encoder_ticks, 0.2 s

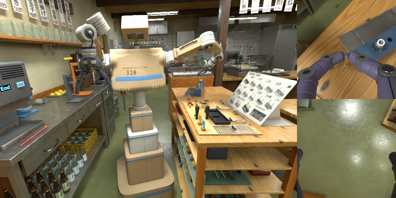R joints 129 7 -142 50 -84 57 28, 489 -282 1140, 0 0 -100, 0 100 0, 126, tips 0 -74 146, 0 74 147. L joints 118 28 89 108 38 55 43, -34 576 1073, -64 -28 -71, -39 92 0, 2, tips 0 9 146, 0 -9 146. Torso joints 529. Base. Camera 1200 -194 1296, -93 21 -30, 23 97 -4
3511,2124,431,2620,1095,2696,2371,126,0,-74,146,0,74,147,3387,2368,3065,3277,2479,2675,2535,2,0,9,146,0,-9,146,529,0,0,2048

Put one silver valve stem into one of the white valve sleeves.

3511,2124,431,2620,1095,2696,2371,126,0,-74,146,0,74,147,3429,2466,2996,3196,2480,2699,2508,0,0,-3,140,0,9,136,529,0,0,2048
